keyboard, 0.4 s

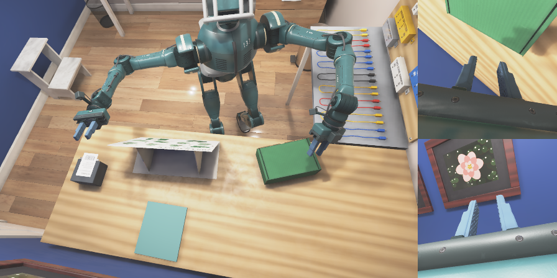R -513 650 323, 6 -36 -93, -100 1 -7, 30. L 315 840 298, -29 81 -51, 90 42 16, 34. Base. Camera 1035, -10 91 40, 99 11 0

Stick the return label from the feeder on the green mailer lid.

R> a98 f84 w21 i12 e8 l32
